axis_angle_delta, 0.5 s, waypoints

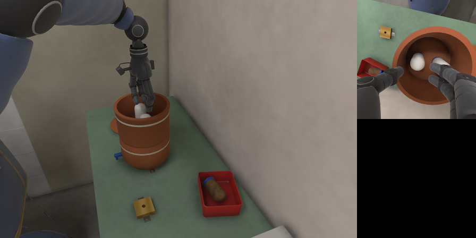R 663 12 305, 2 -5 -100, -13 99 -5, 57, tips 0 -41 176, 15 39 178, -15 39 178. Base. Camera 477 -759 761, 32 76 -56, 92 -38 1

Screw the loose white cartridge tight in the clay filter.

position: 0.0 0.1 0.2; rotation: -0.26 0.01 0.97 30.4; gripper: 5.7; thumb: 0.0 0.0 0.0; index: 0.0 0.1 0.0; middle: 0.0 0.0 0.0
base: 0.0 0.1 0.0
